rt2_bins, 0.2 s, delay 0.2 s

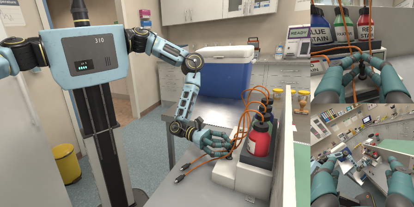R 507 -201 567, 7 96 -29, 89 -19 -41, 112, tips 19 -66 131, 19 66 131, -19 66 131, -19 -66 131. L 535 301 86, 97 22 0, 22 -97 -6, 0, tips 18 5 130, 19 -10 131, -19 -11 130, -19 11 130. Base. Camera 875 -164 491, -81 45 -37, 52 85 -10

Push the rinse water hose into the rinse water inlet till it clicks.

0 128 128 128 128 128 128 0 128 128 128 128 128 128 128 128 128 128 128 128 128 128 124 128 128 128 255 128 128 128 128 128 128 128 128 128 128 128 128 128 128 128
